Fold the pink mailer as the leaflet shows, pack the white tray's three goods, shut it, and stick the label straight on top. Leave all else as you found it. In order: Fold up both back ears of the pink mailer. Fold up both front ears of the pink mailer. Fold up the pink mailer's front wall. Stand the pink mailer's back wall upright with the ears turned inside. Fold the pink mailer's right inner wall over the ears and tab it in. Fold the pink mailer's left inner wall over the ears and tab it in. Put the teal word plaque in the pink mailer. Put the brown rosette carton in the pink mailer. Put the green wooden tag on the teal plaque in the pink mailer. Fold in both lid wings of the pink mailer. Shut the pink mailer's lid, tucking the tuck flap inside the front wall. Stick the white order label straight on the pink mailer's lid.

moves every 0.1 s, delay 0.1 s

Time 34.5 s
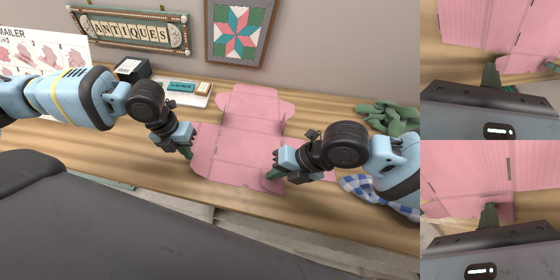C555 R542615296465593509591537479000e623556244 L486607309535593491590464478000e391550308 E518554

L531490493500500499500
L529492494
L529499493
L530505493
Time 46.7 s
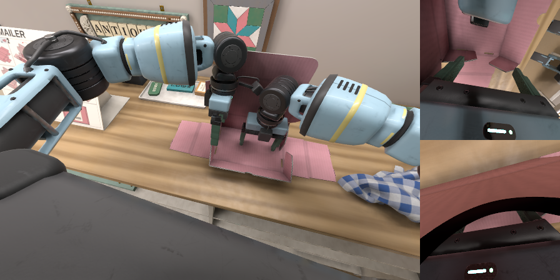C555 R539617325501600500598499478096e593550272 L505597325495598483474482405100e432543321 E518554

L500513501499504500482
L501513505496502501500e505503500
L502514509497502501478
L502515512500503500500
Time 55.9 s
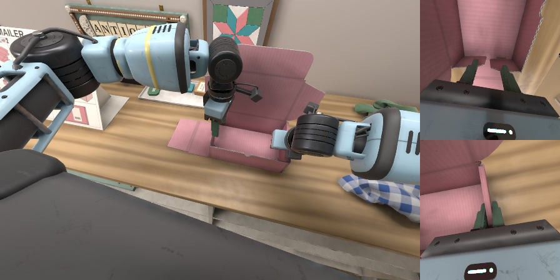C555 R559610321517586548597492479011e614544257 L505597330500600500469500405065e429540321 E518554

R508510499
L501501501
R508510499498502494507 L501503501
R507511499498502497500 L501504501
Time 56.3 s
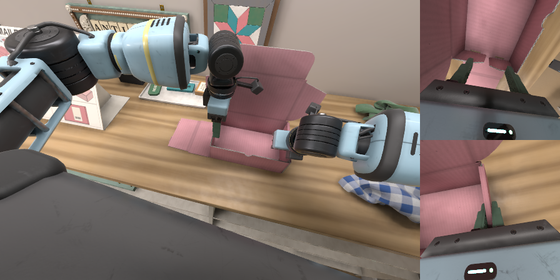C555 R559610321516586548598494479010e615544256 L505596330500600500478500402071e430539321 E518554

R505511500499501500500 L501505501
R504514500500501503500 L501506501
R504516500500501505500 L501507501500500500495
R504516500 L501508500
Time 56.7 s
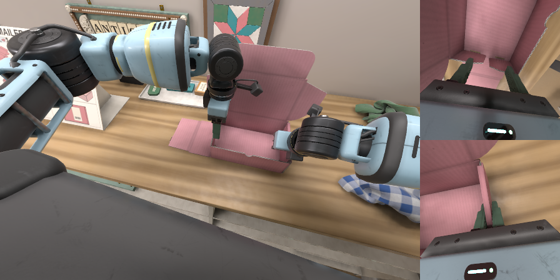C555 R559612321513586549597498478010e617546254 L506598330500600500478500403071e430541321 E518554

R503515500 L500507500499500500495
R502513500 L499509501
R502512500 L500509501
R502511501500500500500 L500510501
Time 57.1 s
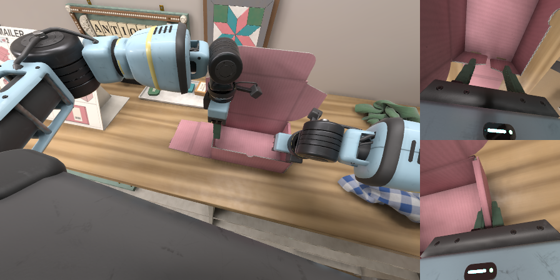C555 R560615321512587548597500477010e616547255 L506599330500600500478500403061e430541321 E518554

hold
R502511501
hold
hold
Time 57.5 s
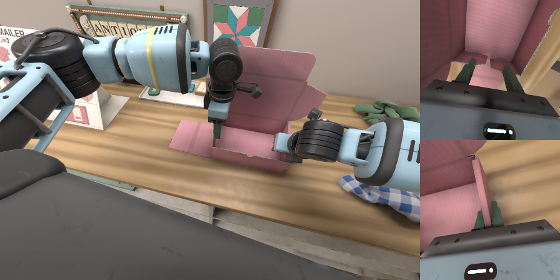C555 R560615321512587548597500477010e616547255 L506599330500600500478500403060e430541321 E518554

hold
hold
R502507501500500500490 L498501502
R502505501 L496492502500498500460
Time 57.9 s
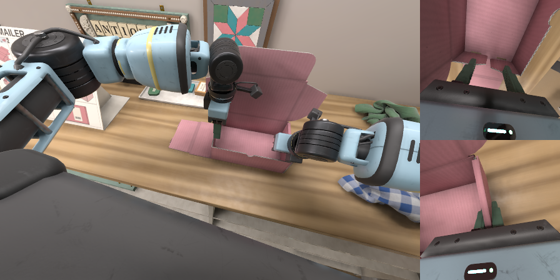C555 R560615321511587548597500477009e616547255 L506599330500600500478500403060e430541321 E518554

R502504501 L489486504500490500460
L482484505500481500460e483490498
L473490508500473500460e474491496
L468496509500468500500
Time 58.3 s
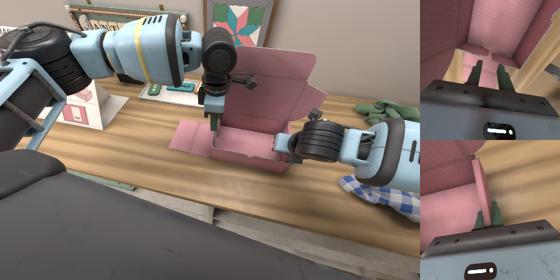C555 R559615321511587548597500477009e616547254 L500593332500600500497500400018e422538320 E518554

L465501509500465500500
L466505509500465500500
L467508509500466500500
L468512509500466500500e472503491
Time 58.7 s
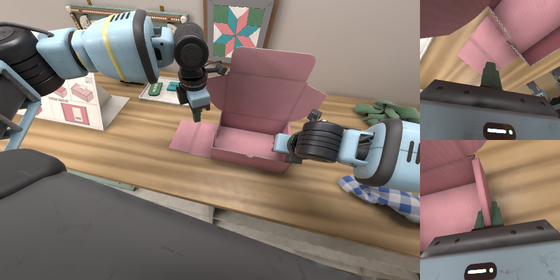C555 R560615321511587548597500477009e616548254 L485594336500600500547500412000e409540317 E518554

L468516508500465500500e475504491
L470518508500465501500e475506490
L472520507500466501500e480508491
L474523507500468500500e482509491
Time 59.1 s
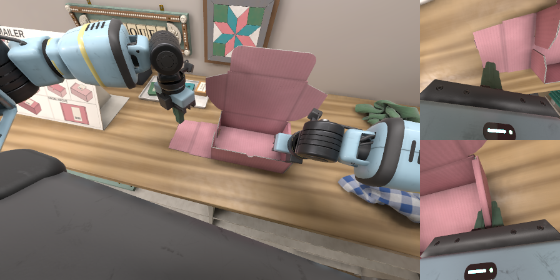C555 R559615321511587548597500477009e616547254 L471601339500600500585500448000e398542312 E518554

L480527505500476500500
L485530504500486500500
L492527502500494500500
L497520501
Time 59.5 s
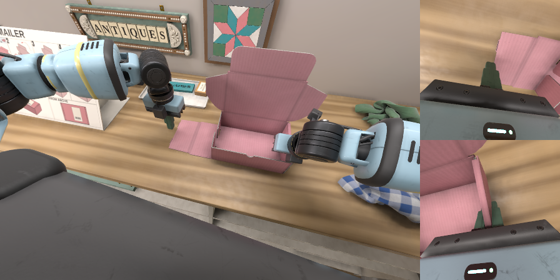C555 R560615321511587548597500477009e616547254 L463613341500600500597500476000e394547310 E518554

L500512500
L501506501
hold
hold
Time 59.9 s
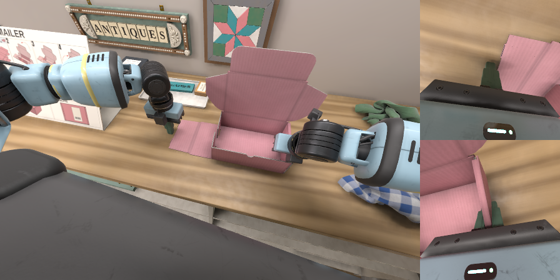C555 R560615321511587548597500477009e616547254 L463617341500600500597500477000e394548310 E518554

L507501499
L512500498
L510500498500500500500
L505500499
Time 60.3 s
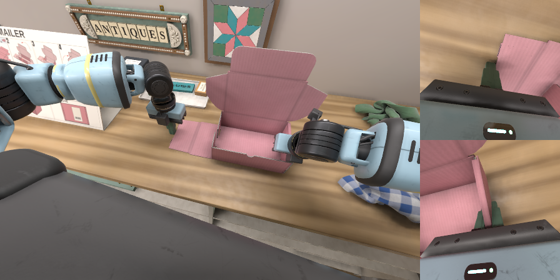C555 R560615321511587548597500477009e616547254 L465617340499600500597501477000e396548311 E518554

L505499499
L505497499500500498500
L505494499499500493500
L505493499497500488500
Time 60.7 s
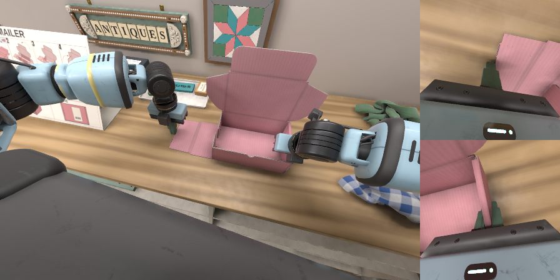C555 R560615321512587548597499477009e617547254 L465616340500600500597500477000e395548310 E518554

L505492499496501484500
L506490499495501482500e479501487
L508489498495500481500e482501488
L510489497496500481500e485503489
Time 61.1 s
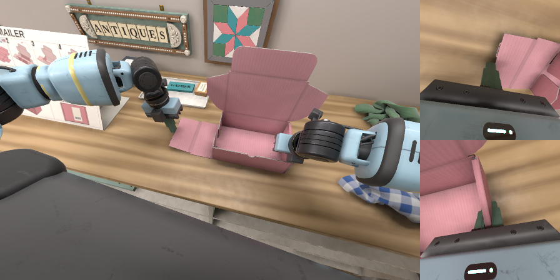C555 R560615321512587548597499477009e617547254 L467612340523597494595477478000e387549305 E518554

L512489497497500485500e491503493
L515489496498500490500e497500498
L519491496499501494500
L521493495499501498500
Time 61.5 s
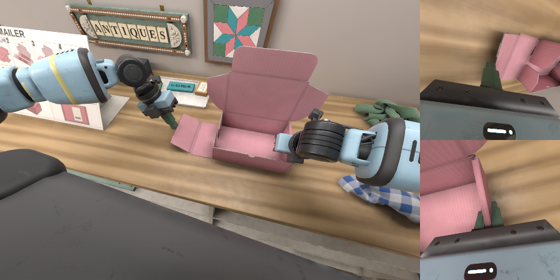C555 R560615321512587548597499477009e617547254 L470607339540591491589459479000e385549304 E518554

L520492496500500501500
L520490495501500503510
L520484496502500507500
L518478496502500510526
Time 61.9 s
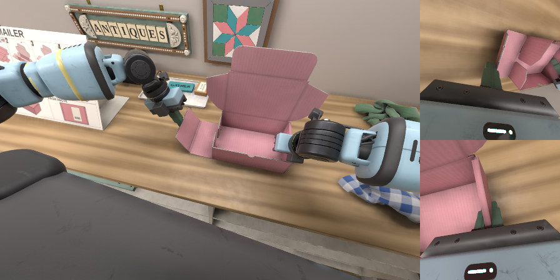C555 R560615321512587548597499477009e617547254 L478603337537593491590462479007e391547308 E518554

L519475497503500512500
L520476496503500513518
L523479495503500513500e538478516
L526483494503500513518
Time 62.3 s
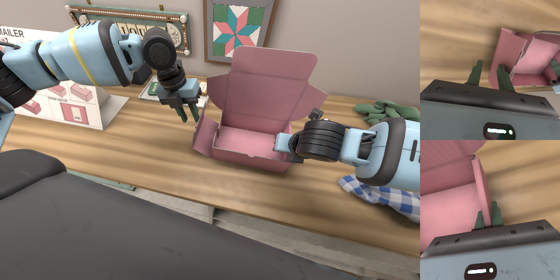C555 R560615321512587548597499477009e616547254 L486593335519598495595480478041e405539315 E518554

L529488494503500512500
L531495493502500510514
L531502493502500507500
L528507494502500505500
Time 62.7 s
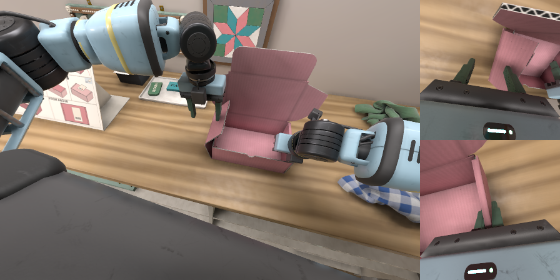C555 R560615321512587548597499477009e616547254 L499589332503600499597497477069e424535320 E518554

L517506497
L507502499
hold
hold
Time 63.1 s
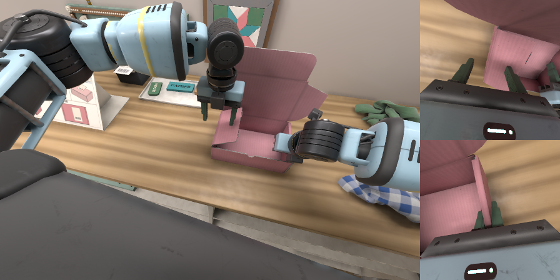C555 R560615321512587548597499477009e616547254 L505591331500600500597501477069e429535320 E518554

L507510498
L513519497500500500497
L512522498502501500500e511508501
L506521500506501499492e502504500
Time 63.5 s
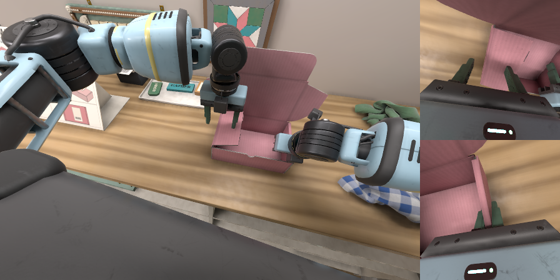C555 R560615321512587548597499478009e616547254 L508596330500600501597501477066e433538321 E518554

R500504500501500500500 L502519502510500498500
L499518503513500499492
L498517504515500500500
L498515504516500500492
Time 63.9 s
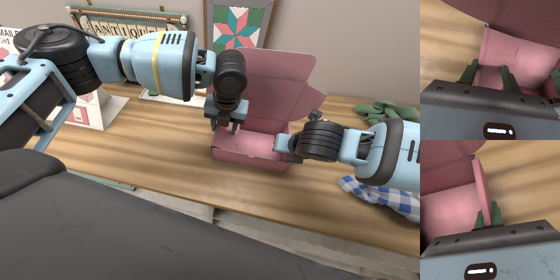C555 R560615321511587548597499478009e616547254 L509604331501599517597503477050e432540321 E518554

L496513504516501500500
L495511504516501500492
L495509505515501501500
L496508503512501502465
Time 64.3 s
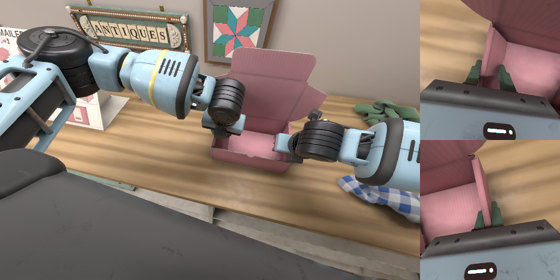C555 R560615321511587547597499478009e617547254 L508609333502592540597508477034e433541321 E518554

L496508503509501502500e503500501
L498510502506501501500e506502500
L498511501
L499511500501499504500
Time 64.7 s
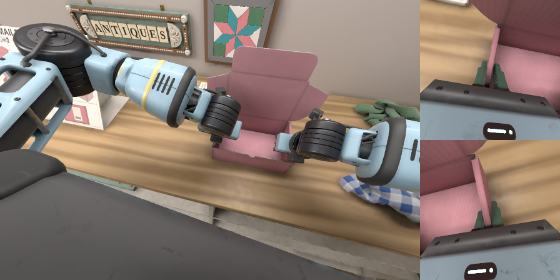C555 R561615321512587547597499477009e617547254 L506609334505586550597508476011e431540321 E518554

L497510501
L497510501
L497510501
L497510501501498506506
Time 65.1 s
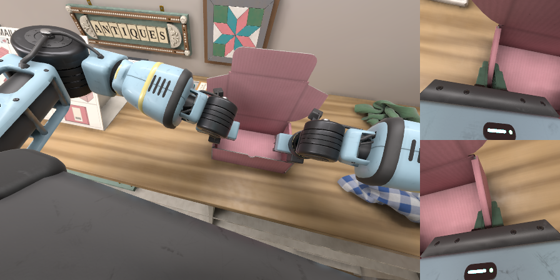C555 R560615321512587547597499478009e617547254 L505609334506586550597507476010e429540321 E518554

L497511501501498503500
L498513501500498500500
L499515501498499497500
L499516500498500497500
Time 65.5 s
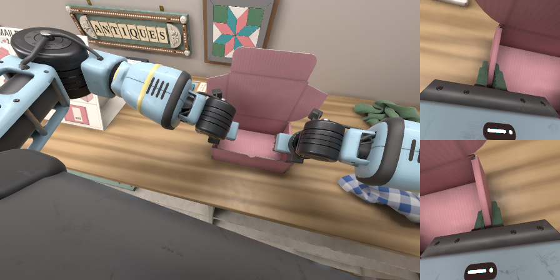C555 R560615321512587547597499478009e616547254 L505610334509586550597503477010e427542321 E518554

L498516500498500499500
L499515501
L499512501
L499510501
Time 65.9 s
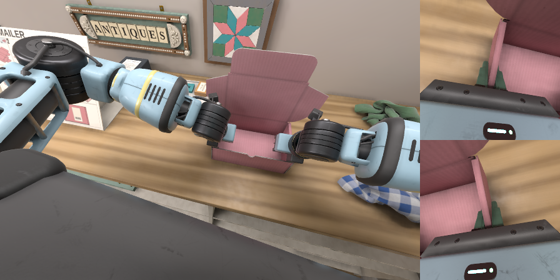C555 R560615321512587547597499478009e616547254 L505613334512586549597500477009e427544320 E518554

L499510501
hold
hold
R499502502501500500515 L499504501500500500514
R500501502 L499499501
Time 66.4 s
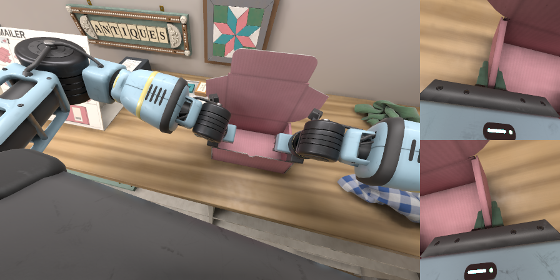C555 R560615321512587547597499478009e616547254 L505614334511587548597500477010e427545321 E518554

R500497502500500501500 L500490501497500501500e501490500
R501492502498500501500 L500480501492500502500e499482500
R501484501494500501500 L500468499487500503500
R500476498490500502500 L494460498483499504540
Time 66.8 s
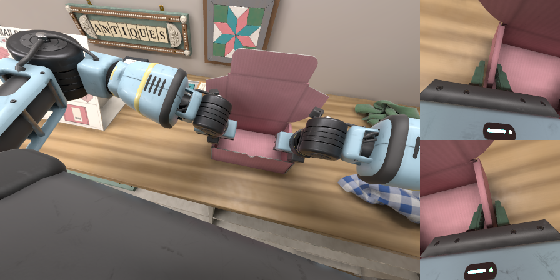C555 R560613321510589545598500478024e616545254 L505608333509591541597500477023e426538320 E518554

R501467497486501503500e497477504 L478458501483495503540
R503464497483499504503e497476503 L460462504486490501537
R505470499490489505500e504483494 L445472508492485500500
R507481501499478506500 L437481510496483499500
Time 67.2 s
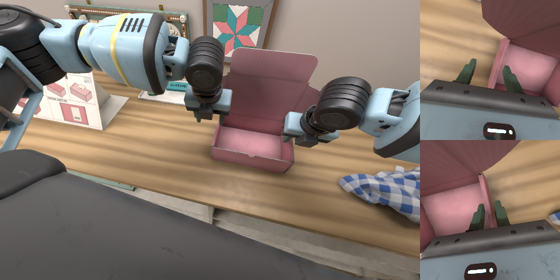C555 R561598320505596526598500480027e617536254 L493590334504598521599499488070e412530316 E518554

R509491502506472506500 L434486511498482499500
R509496502510470507500 L433487511498481499500e445500474
R510497503511469507500 L433487512499481499500e450498470
R511498502511469506500 L434487511499482499500
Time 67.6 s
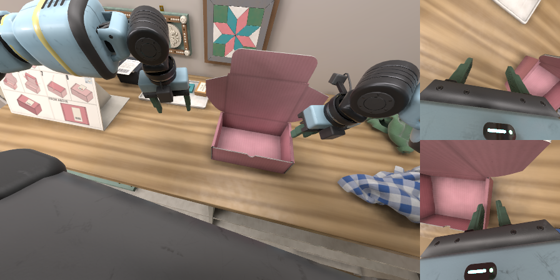C555 R565595321483593532597510522027e625540243 L464584339501598518599496515074e388530305 E518554

R511498502512469506500 L434486511498482499500
R512499501512469507500 L433486511498482499500
R513500501512469507500 L433487511498482499500
R513500500511469506500e503513492 L434487511499482499500
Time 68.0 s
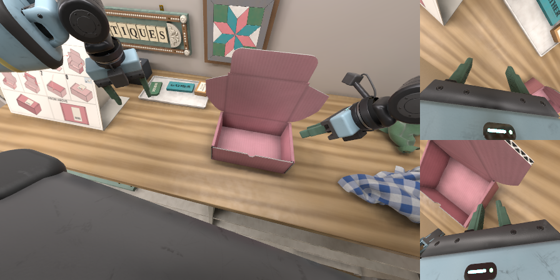C555 R570594321458584533575512565027e630546234 L435578344499599516591495541074e371533291 E518554

R512500500511470506500e500511498 L436487511499482499500
R510499499510473506500 L440487510498483499500
R509500499509477505500 L448489508498486500500
R507500499507482504500 L458492507499488500500
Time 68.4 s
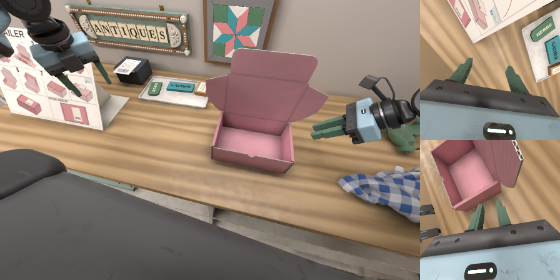C555 R575594321438575523541506591027e629551234 L409572348497599512577494563074e364535281 E518554

R505501499505486502500 L468494506500491500500
R503500499504490501500 L478496503500494500500
R502500500502495501500 L489498502
L497499501
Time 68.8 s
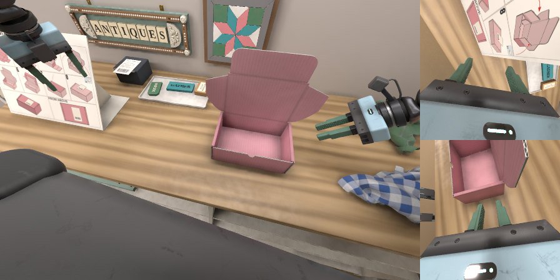C555 R577593321431571516523500597027e628554236 L396570350497599511569494572074e363536279 E518554

hold
hold
hold
hold
